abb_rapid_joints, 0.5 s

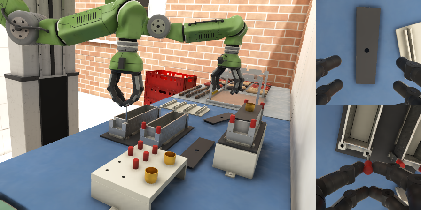R joints -21 -47 87 69 53 -139 55, 376 -87 134, 1 -1 -100, 95 32 0, 7, tips 18 -11 146, 18 12 146, -18 6 144, -18 -5 144. L joints 20 12 65 24 44 -125 7, 562 376 141, 0 0 -100, -96 28 0, 71, tips 19 44 146, 18 -44 147, -18 -43 147, -18 44 146. Torso joints 817. Base. Camera 793 -648 325, -46 85 -27, 87 49 8
T_ROB_R: MoveAbsJ [-20.9,-46.9,86.7,69.0,52.8,-139.0,55.1], vmax, fine, tool0;
T_ROB_R: g_MoveTo 7.0;
T_ROB_R: Set_thumb [18.5,-11.5,146.0];
T_ROB_R: Set_index [18.4,11.5,145.6];
T_ROB_R: Set_middle [-18.4,5.9,143.6];
T_ROB_R: Set_ring [-18.4,-5.2,143.6];
T_ROB_L: MoveAbsJ [20.3,11.6,64.8,24.0,43.8,-125.1,7.1], vmax, fine, tool0;
T_ROB_L: g_MoveTo 71.3;
T_ROB_L: Set_thumb [18.5,43.7,146.5];
T_ROB_L: Set_index [18.4,-43.6,146.6];
T_ROB_L: Set_middle [-18.4,-43.5,146.7];
T_ROB_L: Set_ring [-18.4,43.6,146.4];
Set_torso [817.0];
Set_base [0.0,0.0,0.0];

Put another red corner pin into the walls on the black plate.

T_ROB_R: MoveAbsJ [-20.3,-47.3,86.0,69.3,53.1,-138.3,54.3], vmax, fine, tool0;
T_ROB_R: g_MoveTo 0.0;
T_ROB_R: Set_thumb [18.5,1.1,140.5];
T_ROB_R: Set_index [18.4,-7.0,137.3];
T_ROB_R: Set_middle [-18.4,-6.1,137.8];
T_ROB_R: Set_ring [-18.4,6.0,137.7];
T_ROB_L: g_MoveTo 71.8;
T_ROB_L: Set_thumb [18.5,44.3,146.4];
T_ROB_L: Set_ring [-18.4,43.7,146.4];
Set_base [0.1,0.0,0.0];
